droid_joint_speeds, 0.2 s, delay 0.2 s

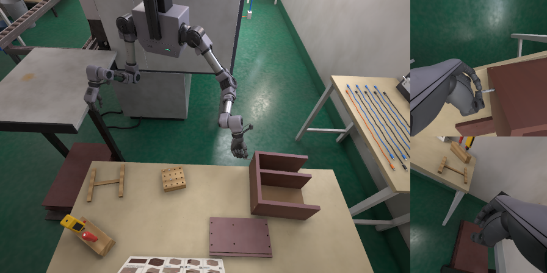R joints 7 3 126 3 -96 3, 464 -278 910, 0 2 -100, 100 -1 0, 20, tips 15 29 124, 22 65 125, 5 64 126, -11 40 66, -27 38 60. L joints 5 44 81 23 -58 -139, 507 683 850, 74 61 -28, 18 22 96, 0, tips 15 -37 109, 21 -52 110, 5 -44 67, -12 -41 60, -27 -39 54. Torso joints 431. Base. Camera 1172 610 1855, -59 -15 -79, -29 96 3

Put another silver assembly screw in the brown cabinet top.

[0.00, 0.00, 0.00, 0.00, 0.00, 0.00, 0.79, 0.000, 0.000, 0.000, 0.000, 0.000, 0.000, 0.000, 0.000, 0.000, 0.000, 0.000, 0.000, 0.000, 0.000, 0.000, -0.01, 0.04, -0.04, 0.05, 0.04, -0.02, 1.00, 0.000, 0.000, 0.000, 0.000, 0.000, 0.000, 0.000, 0.000, 0.000, 0.000, 0.000, 0.000, 0.000, 0.000, 0.000, 0.000, 0.000, 0.000, 0.00]
